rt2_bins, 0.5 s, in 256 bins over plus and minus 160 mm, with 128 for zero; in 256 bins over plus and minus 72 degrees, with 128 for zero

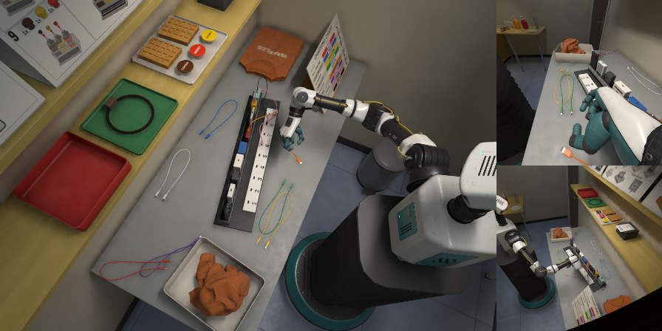R 357 -406 153, -38 38 -84, 70 71 1, 15, tips 17 26 106, 17 68 108, 6 44 74, -10 40 66, -21 39 59. Base. Camera 515 312 1352, 3 -45 -89, -99 -10 2

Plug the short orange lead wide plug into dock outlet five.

0 128 128 128 128 128 128 216 128 128 128 128 128 128 128 128 128 128 128 128 128 128 128 128 128 120
